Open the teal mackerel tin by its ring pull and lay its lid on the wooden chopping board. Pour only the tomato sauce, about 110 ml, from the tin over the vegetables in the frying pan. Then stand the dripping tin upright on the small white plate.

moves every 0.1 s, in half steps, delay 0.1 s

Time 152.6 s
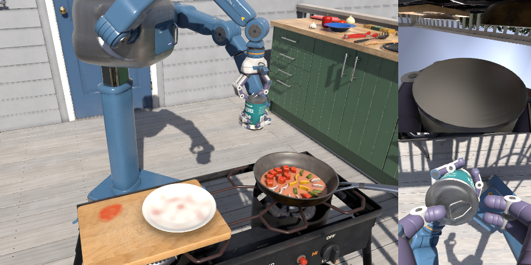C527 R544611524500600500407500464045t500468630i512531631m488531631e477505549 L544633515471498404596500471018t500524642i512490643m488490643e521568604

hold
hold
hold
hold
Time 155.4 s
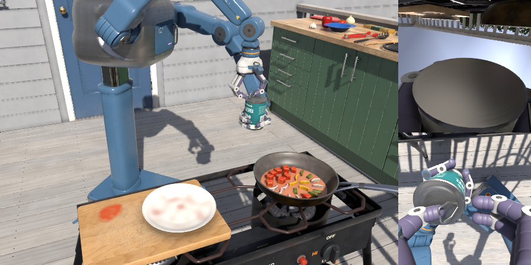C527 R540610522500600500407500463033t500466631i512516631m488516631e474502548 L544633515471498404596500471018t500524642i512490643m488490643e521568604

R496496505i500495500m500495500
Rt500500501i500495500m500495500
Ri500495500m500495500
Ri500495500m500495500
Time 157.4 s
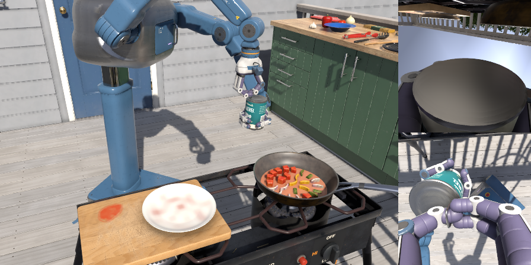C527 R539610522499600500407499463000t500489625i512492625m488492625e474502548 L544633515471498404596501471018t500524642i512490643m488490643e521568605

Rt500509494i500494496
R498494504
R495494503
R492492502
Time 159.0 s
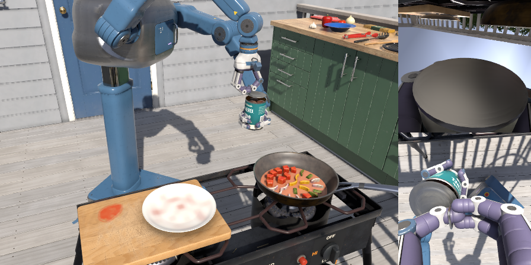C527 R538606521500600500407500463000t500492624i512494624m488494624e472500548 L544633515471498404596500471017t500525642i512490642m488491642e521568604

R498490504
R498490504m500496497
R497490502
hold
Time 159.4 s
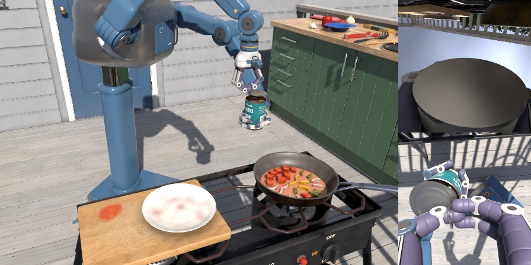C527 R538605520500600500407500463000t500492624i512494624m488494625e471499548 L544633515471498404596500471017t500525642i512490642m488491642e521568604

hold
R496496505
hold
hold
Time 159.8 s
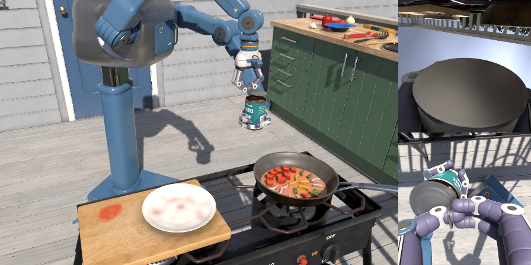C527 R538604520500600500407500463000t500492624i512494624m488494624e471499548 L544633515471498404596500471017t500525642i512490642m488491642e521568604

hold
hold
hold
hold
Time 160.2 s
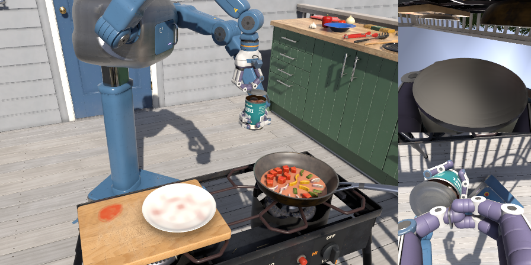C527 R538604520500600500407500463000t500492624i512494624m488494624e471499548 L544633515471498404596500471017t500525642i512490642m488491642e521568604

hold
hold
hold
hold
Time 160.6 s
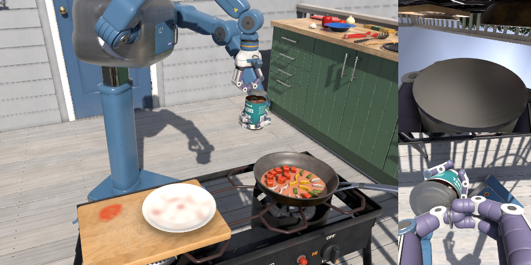C527 R538604520500600500407500463000t500492624i512494624m488494624e471499548 L544633515471498404596500471017t500525642i512490642m488491642e521568604

R484496489500496500500
R471494471500490500500
R455492448500482500500
R440494431499476498500
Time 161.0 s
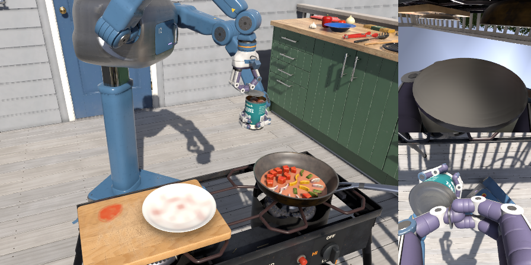C527 R535604516500600500409500459000t500492624i512494624m488494624e469498545 L544633515471498404596500471017t500525642i512490642m488491642e521568604

R432500422499472498500
R430508419500472500500
R430516416498472501500
R429520414497472502500
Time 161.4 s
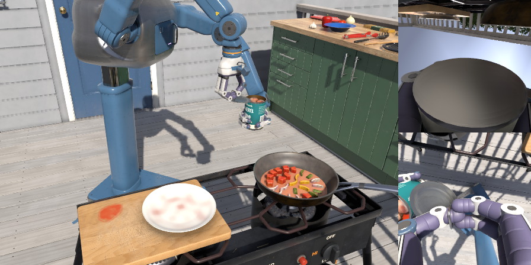C527 R521605499501600501420501441000t500492624i512494624m488494624e459494527 L544633515471498404596500471017t500525642i512490642m488491642e521568604

R429520417497472502500
R426522416497472502500
R426522416497474502500
R423520416498474501500
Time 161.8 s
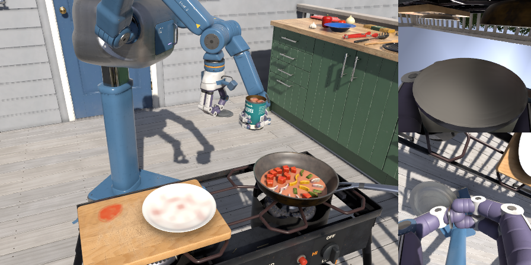C527 R507610481501600501434501425000t500492624i512494624m488494624e444499505 L544633515471498404596500471017t500525642i512490642m488491642e521568604

R420520415498474501500
R419522416498474504500
R419520416498472504500
R420520418498472504500
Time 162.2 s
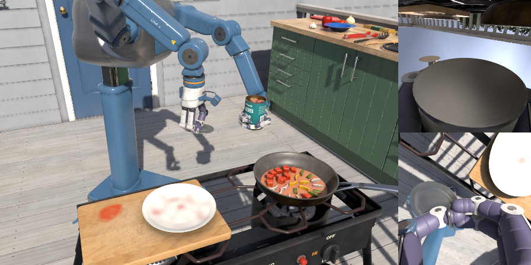C527 R492616463501600501451502413000t500492624i512494624m488494624e425511487 L544633515471498404596500471017t500525642i512490642m488491642e521568604

R421518419498474501500
R418518419498472501500
R415518421499472503500
R415518421499474503500
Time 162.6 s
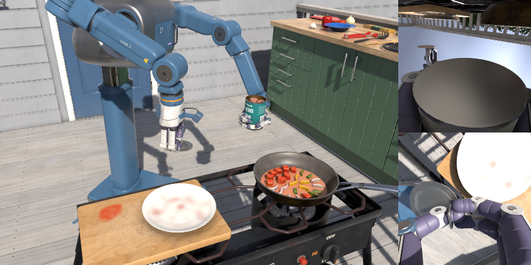C527 R478621445501600501471502404000t500492624i512494624m488494624e408527478 L544633515471498404596500471017t500525642i512490642m488491642e521568604

R416516422499474503500
R416514422499472503500
R418512426498472501500
R417514424498472501500
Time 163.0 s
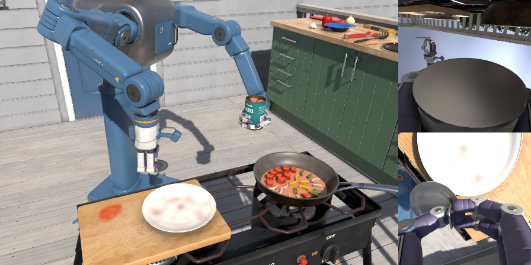C527 R464627426500600502492502400000t500492624i512494624m488494624e402538476 L544633515471498404596500471017t500525642i512490642m488491642e521568604

R421516427496474500500
R424520429496474500500
R432534438498476501500
R446550449498480501500
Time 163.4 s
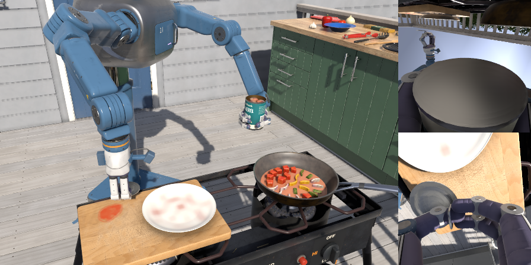C527 R449633409500600502512502401000t500492624i512494624m488494624e406541474 L544633515471498404596500471017t500525642i512490642m488491642e521568604

R466562471497486499500
R486564497
R489548509
R491526512
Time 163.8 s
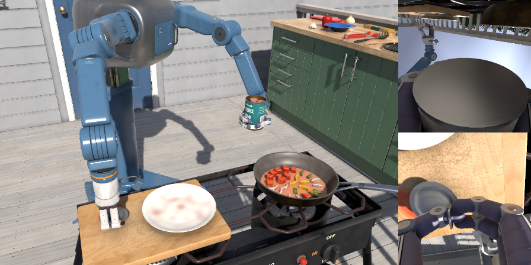C527 R445646402500600502520502402000t500492624i512494624m488494624e421551472 L544633515471498404596500471017t500525642i512490642m488491642e521568604

R491514512
R491508512
R491500512
hold
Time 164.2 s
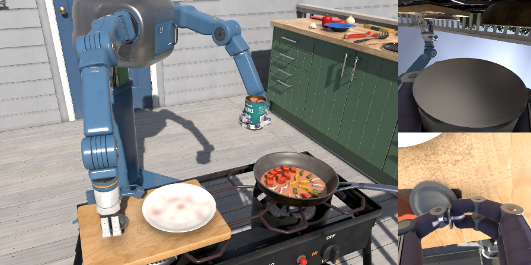C527 R445652402500600501520501402000t500492624i512494624m488494624e425556473 L544633515471498404596500471017t500525642i512490642m488491642e521568604

hold
hold
hold
R492492510
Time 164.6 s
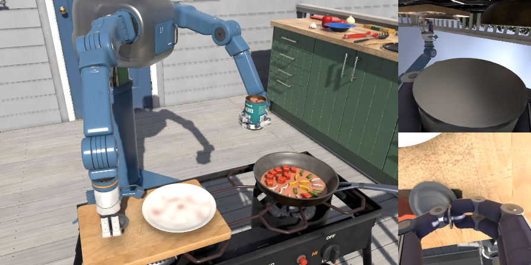C527 R445653402500600501520501402000t500492624i512494624m488494624e424556473 L544633515471498404596500471017t500525642i512490642m488491642e521568604

hold
hold
hold
hold
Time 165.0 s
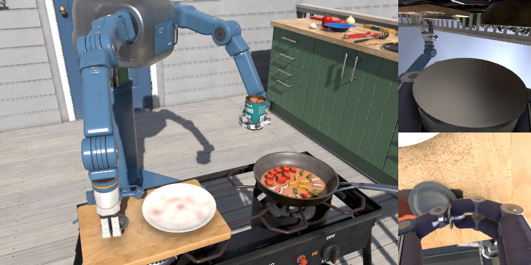C527 R445653402500600501520501402000t500492624i512494624m488494624e425556473 L544633515471498404596500471017t500525642i512490642m488491642e521568604

hold
hold
hold
hold
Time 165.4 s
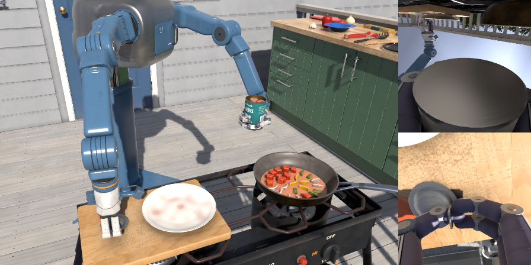C527 R445653402500600501520501402000t500492624i512494624m488494624e425556473 L544633515471498404596500471017t500525642i512490642m488491642e521568604

hold
R491492512t500501499i500504501m500504501
R491494512t500490504i500517505m500517505
Rt500480505i500528506m500529506
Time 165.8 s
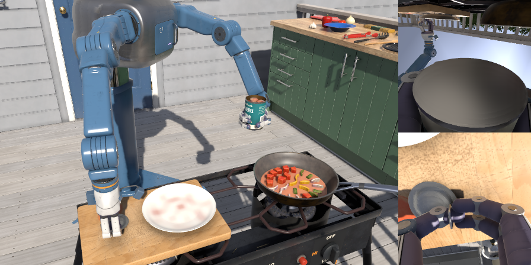C527 R445653402500600501520501402000t500491624i512495625m488496625e425556473 L544633515471498404596500471017t500525642i512490642m488491642e521568604

Rt500479505i500532505m500532505
R493490511t500482504i500523503
R492488514t500488503i500513501
R490488515t500491502i500506500m500505500
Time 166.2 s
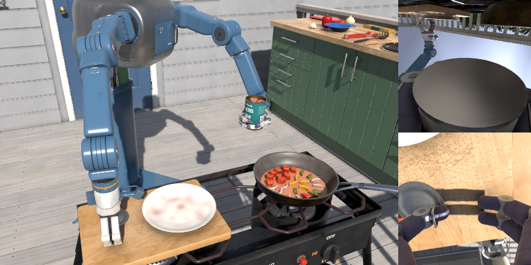C527 R445653402500600501520501402039t500470630i512526631m488527630e425556473 L544633515471498404596500471017t500525642i512490642m488491642e521568604

R489490516t500494501
R490490518
R490490518t500500499
R490490518t500502499
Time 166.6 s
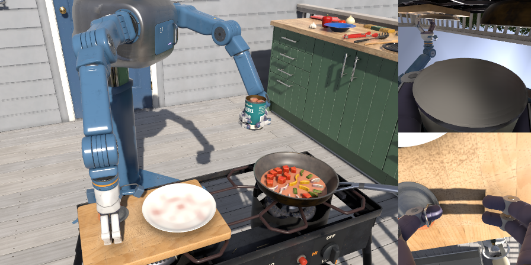C527 R444653403500600501520501402049t500463631i512530630m488529630e423554472 L544633515471498404596500471017t500525642i512490642m488491642e521568604

R491490517t500503499
R490488515t500504499
R489488513
R489486513t500504500
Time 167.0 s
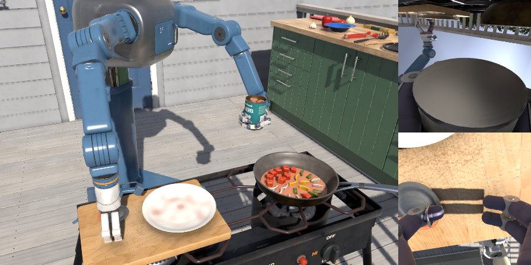C527 R444652405500600501520501402046t500466630i512530630m488529630e421552472 L544633515471498404596500471017t500525642i512490642m488491642e521568604

R491480512
R490472511
R490460511t500502500
R490454511t500501500
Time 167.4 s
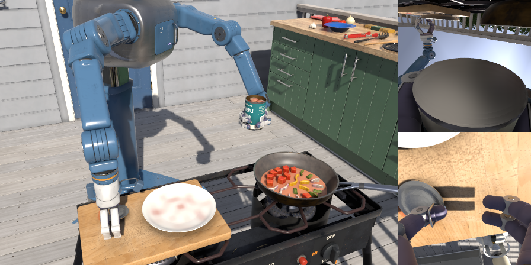C527 R444649405500600501520501402043t500469630i512530630m488529630e418550472 L544633515471498404596500471017t500525642i512490642m488491642e521568604

R487452510
R488456512
R488470512
hold
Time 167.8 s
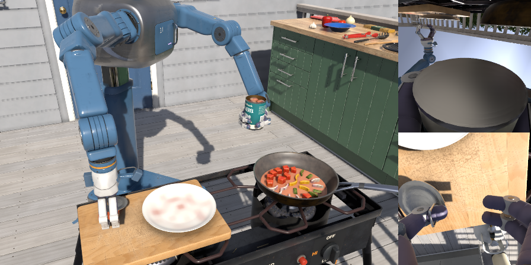C527 R444642405500600501520501402042t500470630i512530630m488529630e413546473 L544633515471498404596500471017t500525642i512490642m488491642e521568604

Rt500499500
hold
hold
hold
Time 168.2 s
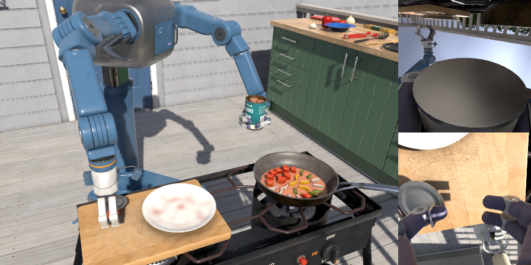C527 R444641405500600501520501402043t500469630i512530630m488529630e412546473 L544633515471498404596500471017t500525642i512490642m488491642e521568604

hold
hold
hold
hold
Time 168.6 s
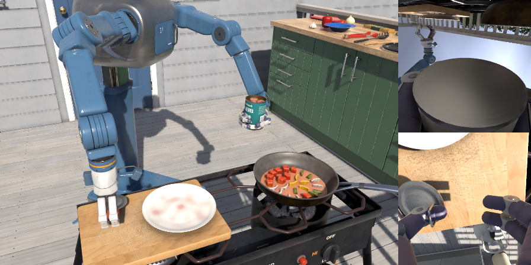C527 R444641405500600501520501402043t500469630i512530630m488529630e412546473 L544633515471498404596500471017t500525642i512490642m488491642e521568604

hold
hold
hold
hold
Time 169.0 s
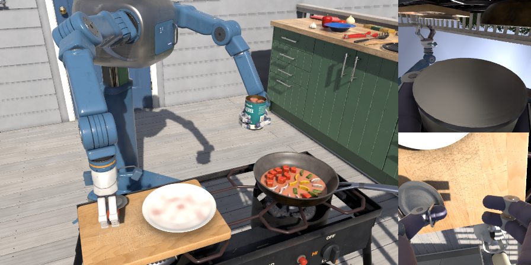C527 R444641405500600501520501402043t500469630i512530630m488529630e412546473 L544633515471498404596500471017t500525642i512490642m488491642e521568604

hold
R495490499493500500500
R500488484486500497500
R504486472481500495500
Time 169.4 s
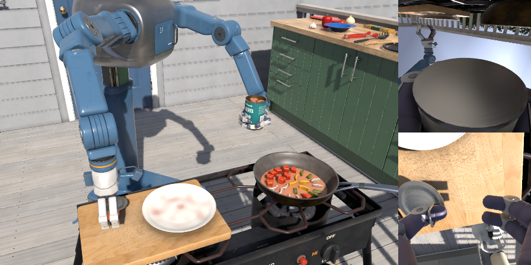C527 R445641403501600498521498402043t500469630i512530630m488529630e413546473 L544633515471498404596500471017t500525642i512490642m488491642e521568604

R508486463476502496500
R508488460474502495500
R508492460474500495500
R506502464479500496500
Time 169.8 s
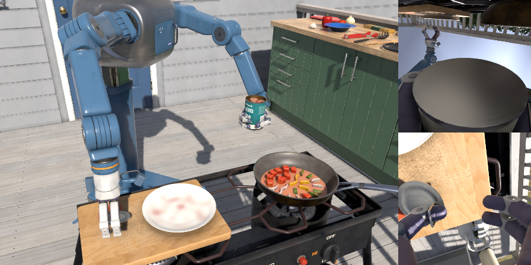C527 R448641392504598481520480404043t500469630i512530630m488529630e416546473 L544633515471498404596500471017t500525642i512490642m488491642e521568604

R506514471482500497500
R502522485
R496520498
R493514504
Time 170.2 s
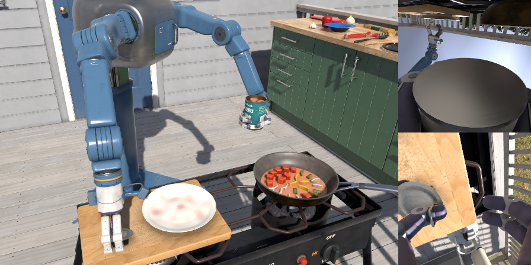C527 R451645384506596471520471406043t500469630i512530630m488529630e424552473 L544633515471498404596500471017t500525642i512490642m488491642e521568604

R494506509
R493500511
R492494514
R490492518
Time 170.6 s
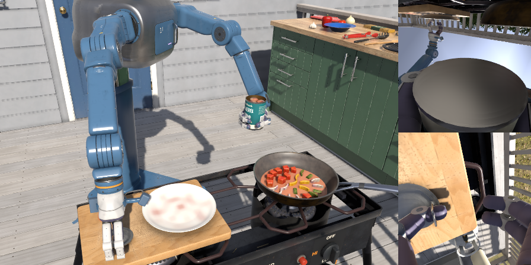C527 R451649383506596471520471406043t500469630i512530630m488529630e427557473 L544633515471498404596500471017t500525642i512490642m488491642e521568604

R488492519
R486490520
R487490524
R487492524
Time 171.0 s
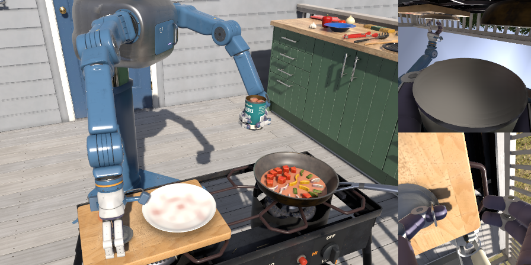C527 R451649385506596471520470407043t500469630i512530630m488529630e425555473 L544633515471498404596500471017t500525642i512490642m488491642e521568604

R486492527
R486492527
R488490526
R488490526t500499500
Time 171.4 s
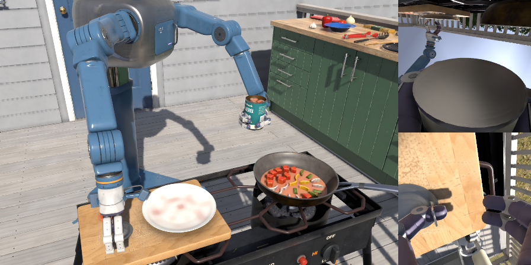C527 R450649389506595471520470407043t500469630i512530630m488529630e420550473 L544633515471498404596500471017t500525642i512490642m488491642e521568604

R486492527
R486492527
R486490527
R485490525
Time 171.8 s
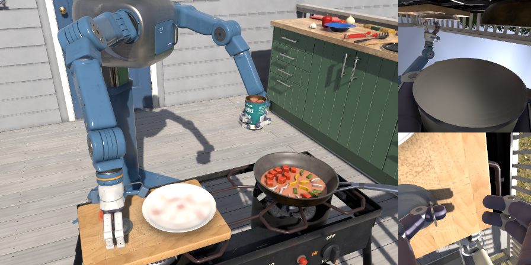C527 R449650392506595471520470407044t500468630i512530630m488529630e415548473 L544633515471498404596500471017t500525642i512490642m488491642e521568604

R485490525
R487490524t500501500
R488490523
hold
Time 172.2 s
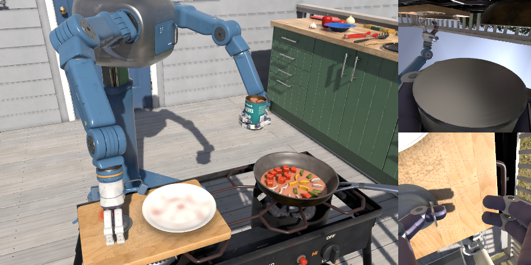C527 R449650395506595471520470407043t500469630i512530630m488529630e410548473 L544633515471498404596500471017t500525642i512490642m488491642e521568604

R488490514
hold
hold
hold
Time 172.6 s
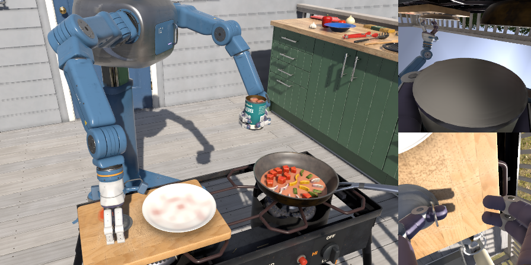C527 R448650396506596471520470407043t500469630i512530630m488529630e409548473 L544633515471498404596500471017t500525642i512490642m488491642e521568604

hold
hold
Rt500499500
hold
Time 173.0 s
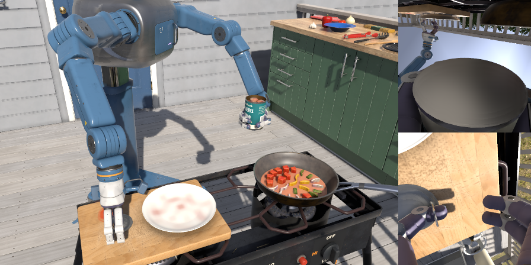C527 R448650396506596471520470406043t500469630i512530630m488529630e409548473 L544633515471498404596500471017t500525642i512490642m488491642e521568604

hold
hold
hold
hold
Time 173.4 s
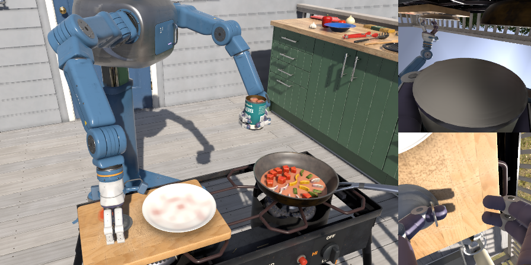C527 R448650396506596471520470406043t500469630i512530630m488529630e409548473 L544633515471498404596500471017t500525642i512490642m488491642e521568604

R490490511
R490494511502500499500
R490496511503500501500
R491496512505500501500t500499501
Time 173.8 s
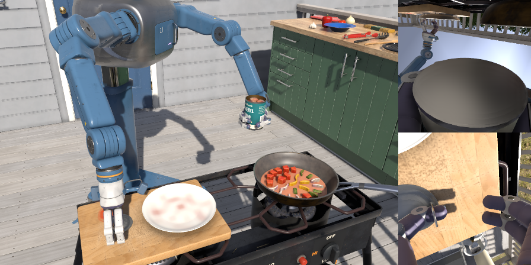C527 R448650395506596472520471406043t500469630i512530630m488529630e410548473 L544633515471498404596500471017t500525642i512490642m488491642e521568604

R489496513508500502500
R489496513511500503500
R490498515512500504500
R490498515512502504500
